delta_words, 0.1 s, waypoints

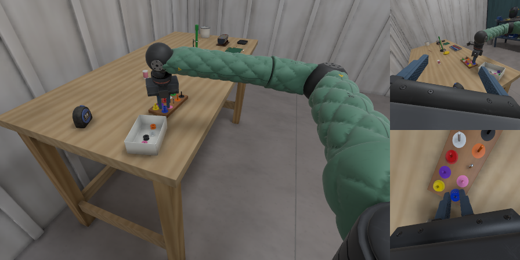R -119 412 684, -5 97 25, 97 0 23, 19. L -523 147 488, 74 7 67, 60 40 -70, 110. Camera 456, 0 62 79, 100 0 0

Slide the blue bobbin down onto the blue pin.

R down 6 away 1 cw 1 close 19 L right 0 tipaway 0
